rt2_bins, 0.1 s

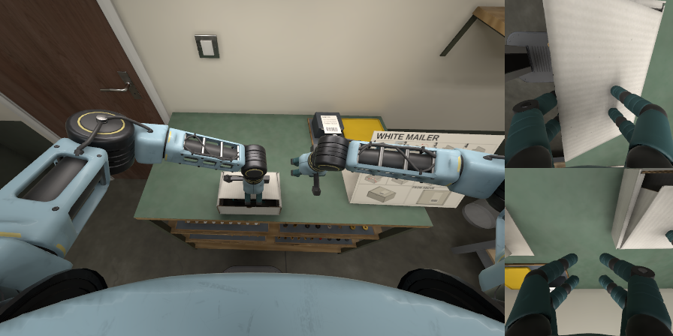R 454 -180 1027, 38 -1 -93, 2 100 0, 29, tips 18 -23 131, 19 23 131, -19 23 131, -19 -23 131. L 404 -4 957, 8 0 -100, 100 -1 8, 54, tips 19 38 130, 19 -32 130, -19 -33 130, -19 38 130. Base. Head 0 58. Camera 121 -1 1572, 53 0 -85, 0 -100 0

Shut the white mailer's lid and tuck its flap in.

0 128 128 128 128 128 128 188 128 128 128 128 128 128 128 128 128 128 128 128 128 128 128 128 128 128 172 128 127 128 128 129 128 128 129 127 128 127 127 128 128 128 128 128
